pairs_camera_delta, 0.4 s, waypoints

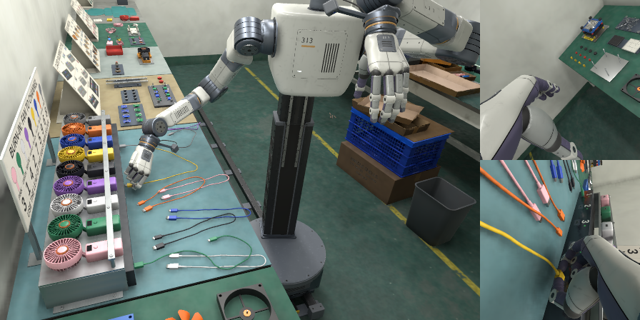R -379 90 1262, -60 77 21, 31 48 -82, 4, tips 18 33 106, 19 59 108, 6 45 63, -10 43 56, -22 42 51. L 262 -115 747, -5 84 54, -4 -54 84, 96, tips 15 12 123, 21 -106 124, 4 -106 125, -13 -107 122, -28 -104 102. Base. Camera 791, 5 -84 -54

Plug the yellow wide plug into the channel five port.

R: position x=-3 y=+1 z=+0 grip=-4 thumb thumb_x=+0 thumb_y=+9 thumb_z=-4 index index_x=+1 index_y=-10 index_z=-6 middle middle_x=+0 middle_y=+0 middle_z=+0 ring ring_x=+0 ring_y=+0 ring_z=+0 little little_x=+1 little_y=+0 little_z=+0 | L: position x=+0 y=+0 z=+0 | base forward=+0 left=+0 turn_left=+0.0
